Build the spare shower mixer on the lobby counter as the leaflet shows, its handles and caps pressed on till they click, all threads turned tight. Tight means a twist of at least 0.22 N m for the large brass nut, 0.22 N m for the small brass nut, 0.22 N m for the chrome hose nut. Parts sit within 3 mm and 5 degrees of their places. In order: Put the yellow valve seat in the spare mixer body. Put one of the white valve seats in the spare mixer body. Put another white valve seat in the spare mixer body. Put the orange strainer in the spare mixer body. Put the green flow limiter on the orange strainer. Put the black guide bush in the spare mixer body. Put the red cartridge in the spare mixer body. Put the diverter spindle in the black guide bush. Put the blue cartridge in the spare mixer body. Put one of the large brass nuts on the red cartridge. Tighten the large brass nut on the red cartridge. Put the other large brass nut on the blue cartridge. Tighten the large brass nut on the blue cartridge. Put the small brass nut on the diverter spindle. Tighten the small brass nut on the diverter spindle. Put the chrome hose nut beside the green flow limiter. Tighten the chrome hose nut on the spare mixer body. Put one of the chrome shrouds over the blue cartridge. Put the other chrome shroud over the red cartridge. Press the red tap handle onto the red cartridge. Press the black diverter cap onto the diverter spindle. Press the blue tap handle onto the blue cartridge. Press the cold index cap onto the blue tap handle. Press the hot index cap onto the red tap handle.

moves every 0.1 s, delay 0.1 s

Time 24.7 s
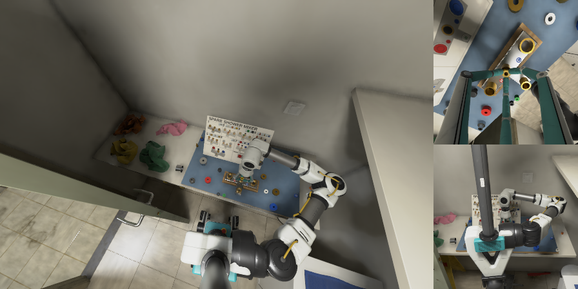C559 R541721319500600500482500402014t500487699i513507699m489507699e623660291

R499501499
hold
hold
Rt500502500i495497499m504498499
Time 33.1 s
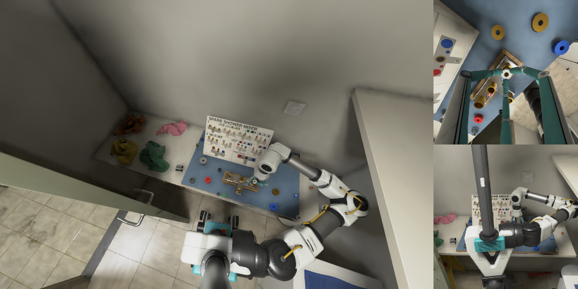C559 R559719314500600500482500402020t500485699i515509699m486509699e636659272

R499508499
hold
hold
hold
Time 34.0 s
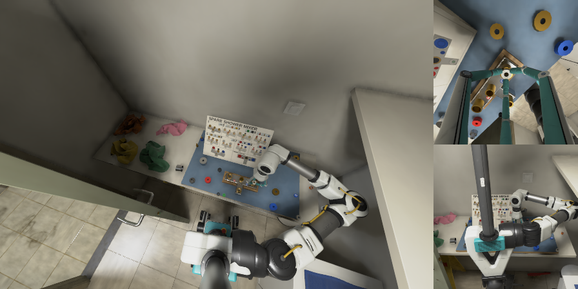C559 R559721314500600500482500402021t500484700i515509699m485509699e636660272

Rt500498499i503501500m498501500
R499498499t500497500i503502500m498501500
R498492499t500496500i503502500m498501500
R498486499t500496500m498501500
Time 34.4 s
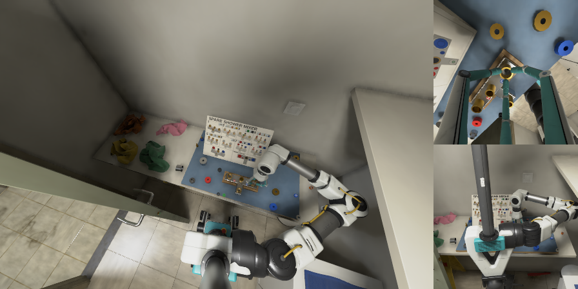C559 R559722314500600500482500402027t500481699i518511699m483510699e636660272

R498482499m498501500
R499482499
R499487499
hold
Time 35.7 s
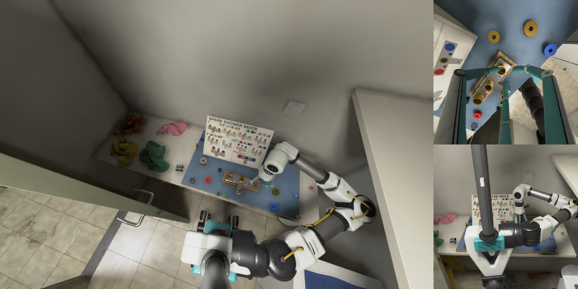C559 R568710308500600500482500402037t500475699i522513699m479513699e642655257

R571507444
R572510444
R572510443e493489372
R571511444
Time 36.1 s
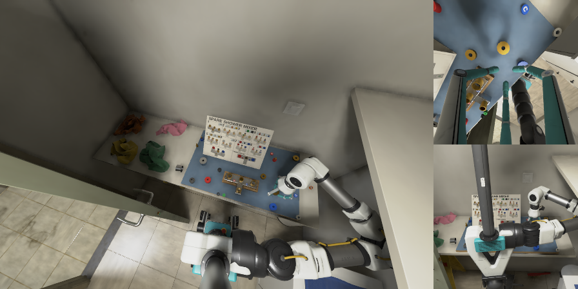C559 R589712291499600500482500402037t500475699i522513699m479513699e645653219

R571513444
R569517446
R559525453e465494420
R546533463
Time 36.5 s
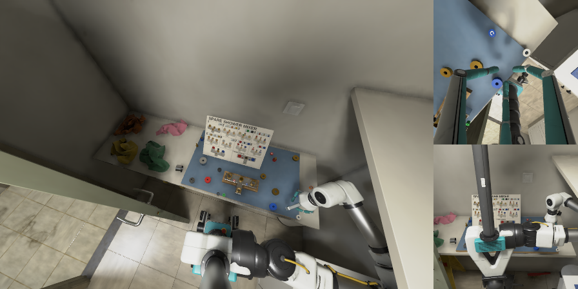C559 R611717275499600500482500402037t500475699i522513699m479513699e635649187

R529534477
R515530488
R505519495
hold
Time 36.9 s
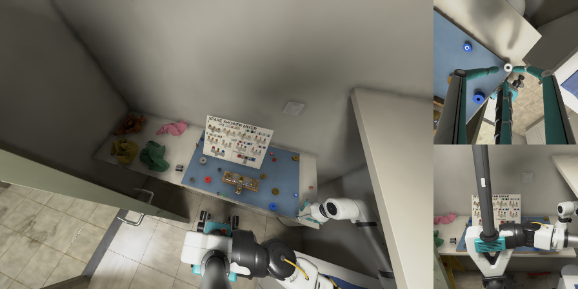C559 R621727267499600500482500402037t500475699i522513699m479513699e631649179

R499503499
hold
hold
hold
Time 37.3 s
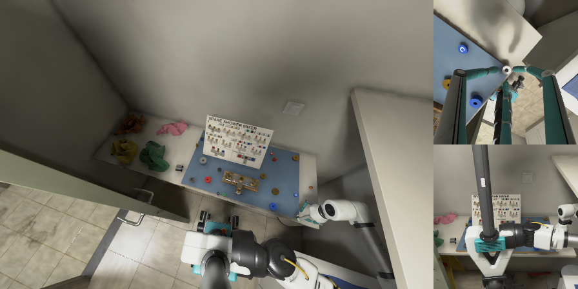C559 R621729267500600500482500402037t500475699i522513699m479513699e631649179

hold
hold
R499498501
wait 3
R499499500
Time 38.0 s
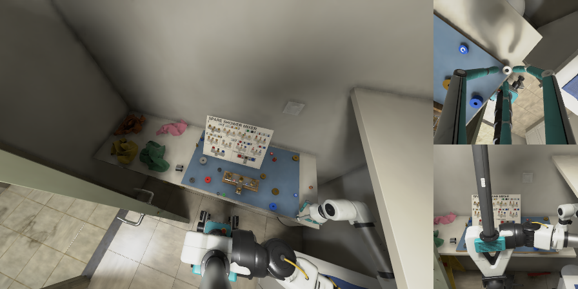C559 R622729267500600500482500402037t500475699i522513699m479513699e631649179

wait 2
R498504498
R498509496
R498516496
R498521497
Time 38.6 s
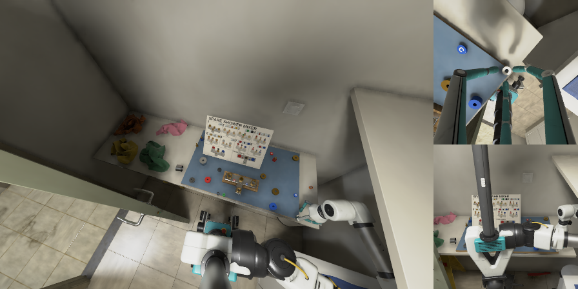C559 R622732267500600500482500402037t500475699i522513699m479513699e631649179

R498521498
R498517499
hold
R499504500
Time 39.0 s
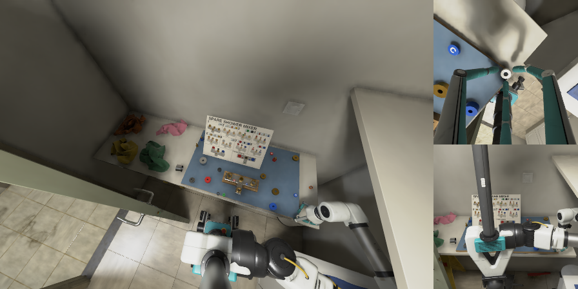C559 R621737266500600500482500402037t500475699i522513699m479513699e631648179

hold
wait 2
R499498500e499504498
R499497500500501499500
hold
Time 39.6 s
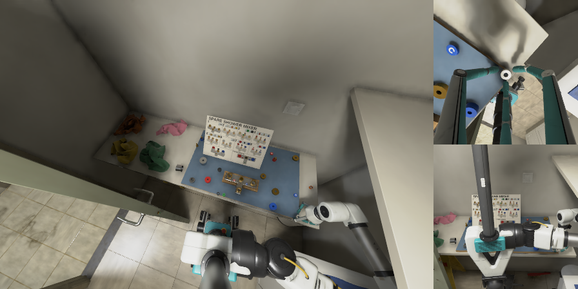C559 R621737266500600500482500402037t500475699i522513699m478513699e631649179

Rt500501500i498499500m502498500
Rt500504500i496498500m504498500
Rm504498500
Rt500504500i496498500m504498500
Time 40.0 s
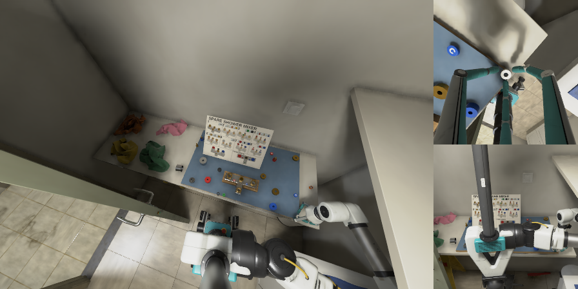C559 R621737266500600500481500402031t500478699i519511699m481511699e631649179

Rt500504500i497498500m504498500
Ri497498500m504498500
R498497499t500504500i497498500m504498500
R498492499i496498500m499500500
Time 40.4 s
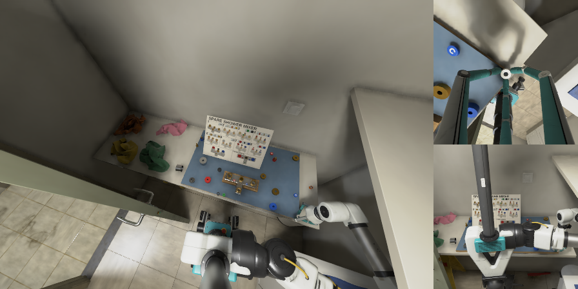C559 R621737266500600500481500402023t500482699i516509699m485509699e631649179

R499485499t500501500i498499499m502498499
R499482500t500504498i493495497m509495497
R499482500t500503499i495496498m508496498
R498487500500499500500m506497498
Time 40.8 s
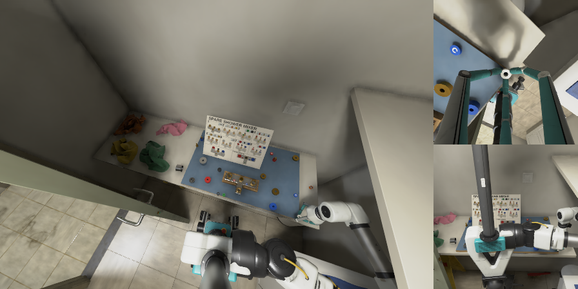C559 R621733266500600500481500402020t500483699i515508699m486508699e630649179

R499492500i494498498
Rt500504499
hold
Ri494497498m506498498
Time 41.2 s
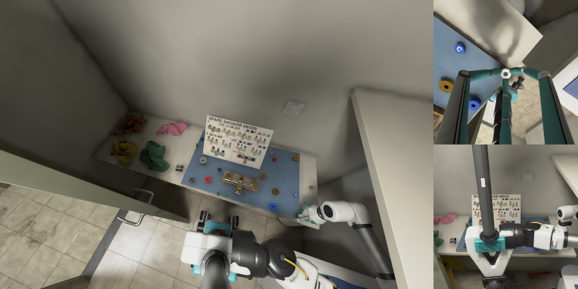C559 R621731266500600500482500402021t500483699i515509699m486508699e630648178

hold
R498497500t500504499i494496498m507497498
R494490502
R486482507
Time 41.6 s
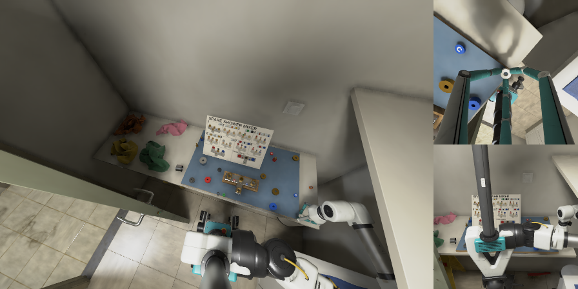C559 R621730266500600500482500402020t500483699i515508699m486508699e630648178

R468477518t500505499i493496498e514506523
R449476530e524507546
R432479540500500500500e532509570
R423482545t500505498i492496497m508497497e534511591
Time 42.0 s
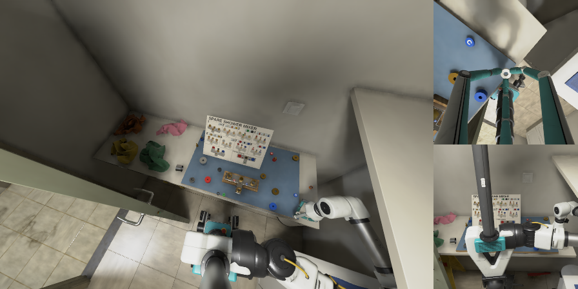C559 R612724273501600500482500402020t500483699i515508699m487508699e637650191

R419485547
R418486547
R417486547
R416486547e495510629
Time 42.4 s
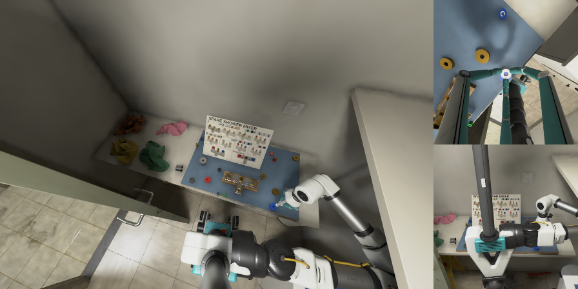C559 R587719287501600500482500402020t500483699i515508699m487508699e645654227

R416486547e480506628
R416486547e466502623
R416487547e457499613
R416487547e447497604
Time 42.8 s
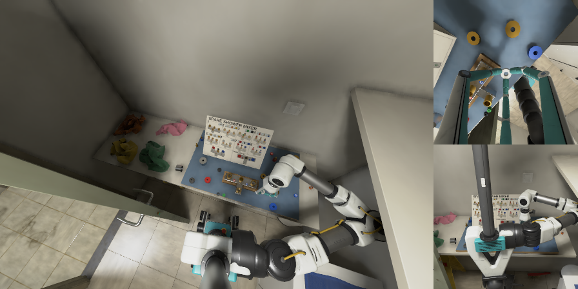C559 R559715304501600500482500402020t500483699i515508699m487508699e637656269

R416487546e440495593
R417488545e436494582
R423494541
R434503536
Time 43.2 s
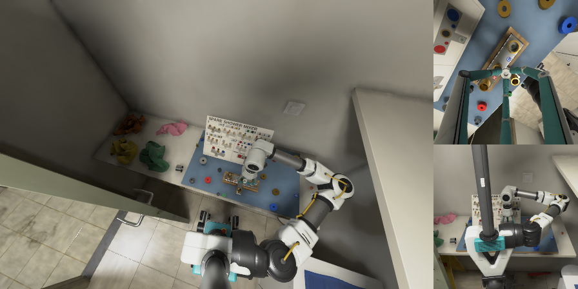C559 R537712317501600499482499402020t500483699i515508699m487508699e617654297

R454511525
R473517514
R488514505
hold
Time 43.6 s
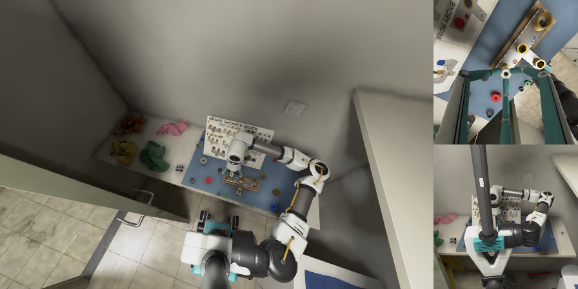C559 R523716325501600500482500402020t500483699i515508699m487508699e608655306

hold
R498500499
hold
hold
hold
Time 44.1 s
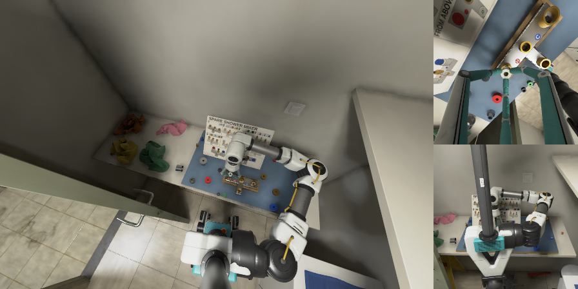C559 R522717325500600500482500402020t500483699i515508699m487508699e608656306

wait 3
R498504497
R498509496
R498512496
R498512498500500501500
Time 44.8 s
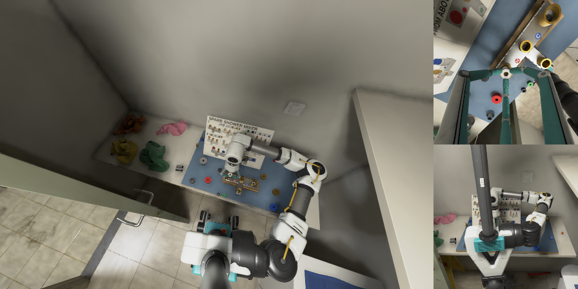C559 R522719325500600500482500402020t500483699i515508699m487508699e607657306

R499508499
hold
R499501499i491496497m507497498
hold
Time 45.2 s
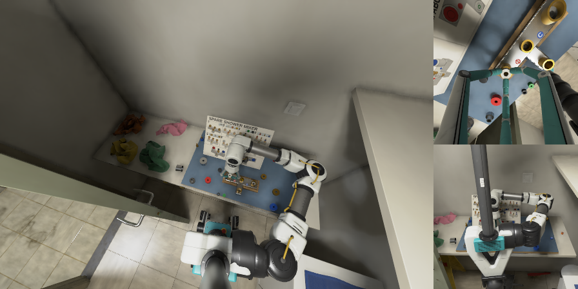C559 R522721325499600500482500402020t500483699i515508699m487508699e608659305

hold
Rt500502499i495498499m504498499
Rt500501500i500499500m501500500
Rt500499500i501501500m499501500
Rt500499500i501501500m499501500
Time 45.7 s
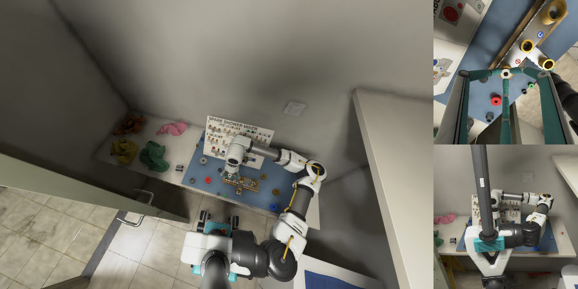C559 R522721325499600500482500402021t500482699i516508699m486508699e608659305

Rt500498500i502501500m498501500
R499498499t500497500i502501500m498501500
R499492499t500498500i502501500m497502500
R499486499t500498500i502501500m497502500
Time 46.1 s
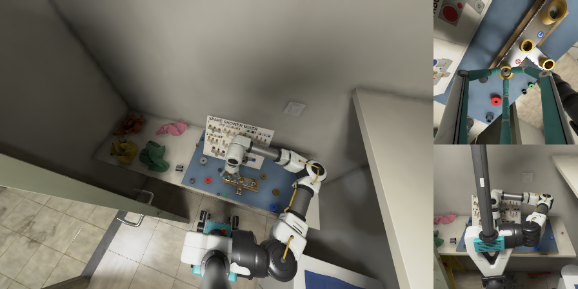C559 R522721324499600500482500402027t500479699i518510699m484510699e608659305

R499482499i501501500m497501500
R499482499
hold
hold
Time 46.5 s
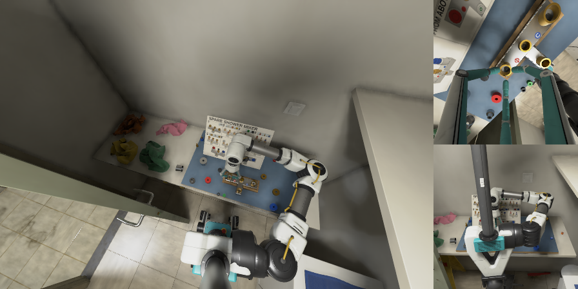C559 R522716324499600500482500402031t500478699i519511699m481511699e608656306

hold
R499498499
hold
hold
R508499498t500501500i498499500m502499500
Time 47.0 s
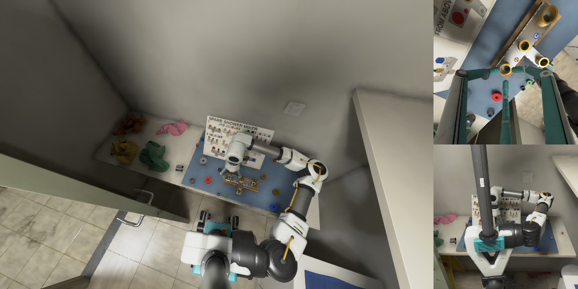C559 R522715324499600500482500402031t500478699i519511699m481511699e608656306

R521500497t500507498i490494497m510494497
R542501495t500501500i497498499m503499499
R560502493t500498501i503502501m497502501
R574502491e559501438
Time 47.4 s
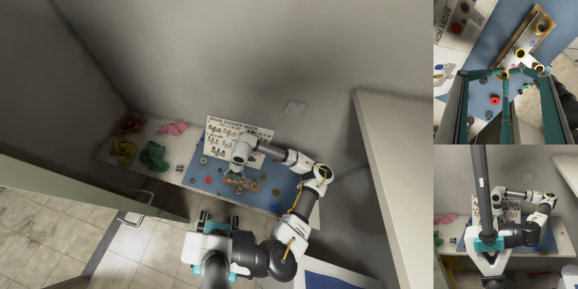C559 R533716323499600500482500402025t500480699i515509698m484509698e617657298

R582502490e560500428
R586502489500500499500e557500421
R587503489e550500418
R588502489e541499418
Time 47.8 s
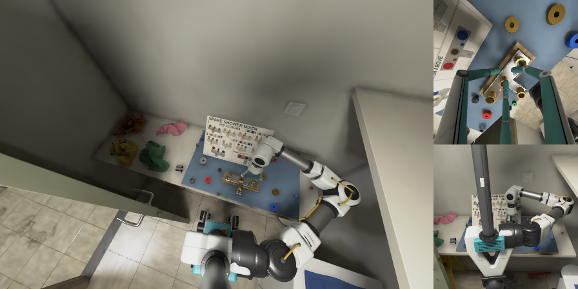C559 R559717321499600500482500402030t500479699i518510699m482511699e634657275

R587502489e534497418
R588502489
R588502489
R588502489
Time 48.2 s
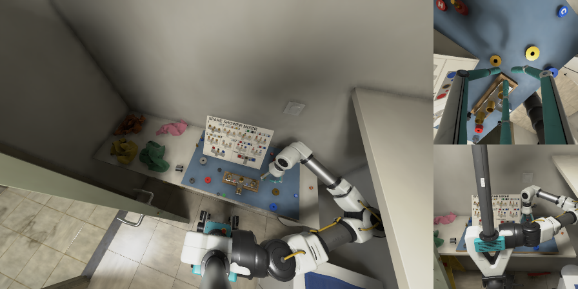C559 R586718318499600500482500402030t500479699i518511699m482511699e643656250

R588502489
R588502489
R588502489
R588502489
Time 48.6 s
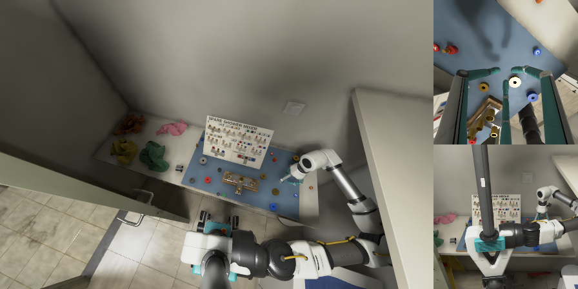C559 R614719315499600500482500402030t500479699i518511699m482511699e645655232

R588503490
R587505490
R584510489
R571519491
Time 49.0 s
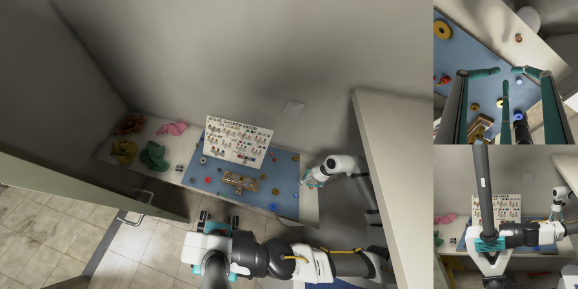C559 R642721312499600500482500402030t500479699i518511699m482511699e645654223

R555528492
R534531495
R517527497
R506517499
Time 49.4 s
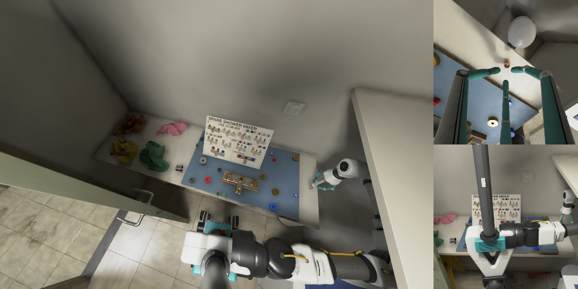C559 R656731310499600500482500402030t500479699i518511699m482511699e645655221

hold
R499502499
hold
hold
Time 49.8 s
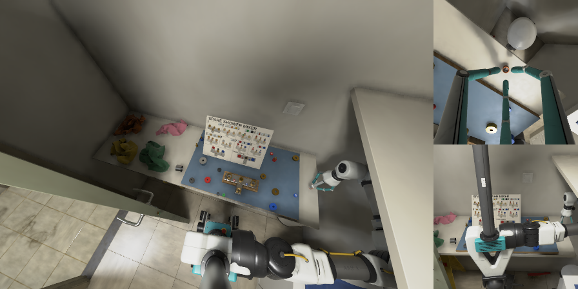C559 R657733310500600500482500402030t500479699i518511699m482511699e645655221

hold
R499507499
R499516499
R499522499
R499521499t500502500i498499500m502499500
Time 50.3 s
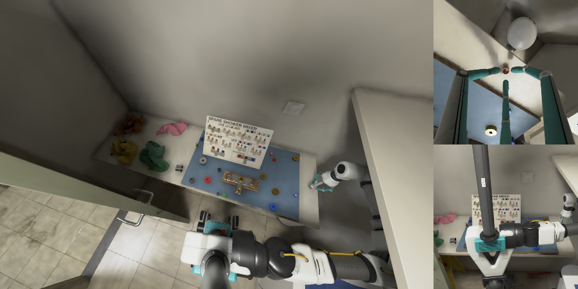C559 R657737310500600500482500402030t500479699i518511699m482511699e645655221

R499514500t500504500i496498500m504498500
Rt500504500i496498500
Rt500504500i496498500m503498500
Rt500504500i496498500m503498500
